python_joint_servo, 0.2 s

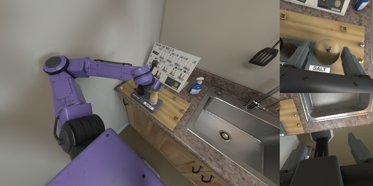R joints 142 0 18 25 59 -161 80, 552 -199 487, 0 0 -100, 0 -100 0, 94. L joints 143 74 48 138 48 79 43, 480 245 206, 64 -2 -77, -3 -100 0, 69. Torso joints 804. Base. Head 41 49. Camera 109 51 603, 50 43 -75, 66 -75 0
right.servo_j([2.479, -0.003, 0.310, 0.445, 1.031, -2.803, 1.392])
right.gripper.move(0.094)
left.servo_j([2.493, 1.296, 0.845, 2.408, 0.832, 1.386, 0.744])
left.gripper.move(0.069)
torso.move(0.804)
base.move(0.000, 0.000, 0.000)
head.move(0.716, 0.849)

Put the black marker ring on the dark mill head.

right.servo_j([2.481, -0.003, 0.310, 0.448, 1.028, -2.799, 1.388])
left.servo_j([2.521, 1.304, 0.857, 2.405, 0.875, 1.412, 0.687])
